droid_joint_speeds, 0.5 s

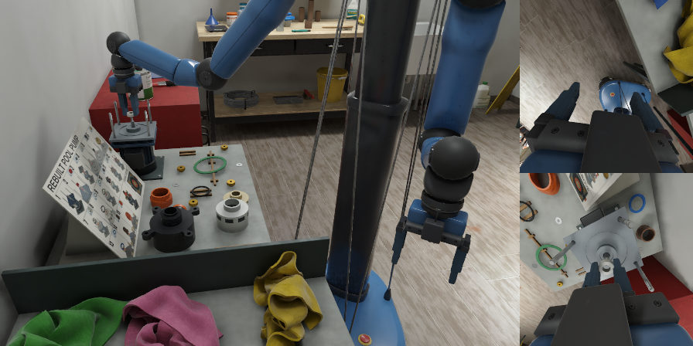R joints 77 33 75 0 -109 -103, 199 -743 230, 0 0 -100, 44 -90 0, 26. L joints 8 -5 121 0 -110 -9, 409 264 193, 12 2 -99, 0 -100 -2, 94. Torso joints 768. Base. Camera 1057 275 724, -74 -44 -50, -51 86 1

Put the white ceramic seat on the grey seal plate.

[0.00, -0.02, -0.08, 0.00, 0.09, 0.00, 0.81, 0.00, 0.00, 0.00, 0.00, 0.00, 0.00, 0.00, 0.000, 0.000, 0.000, 0.000]
